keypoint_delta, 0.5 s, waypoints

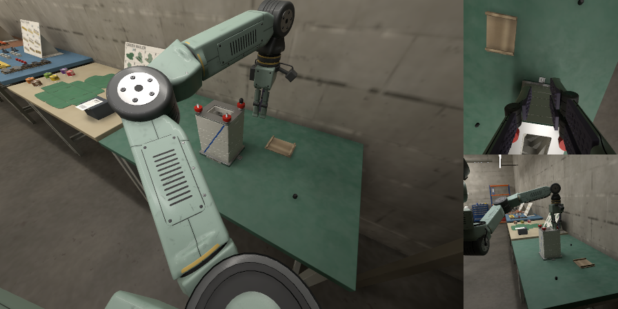R 101 303 516, -1 100 1, -35 1 -93, 26. Base. Camera 570, 0 71 70, 100 0 0

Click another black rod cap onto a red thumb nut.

R590629382501500498502499498 B500500500
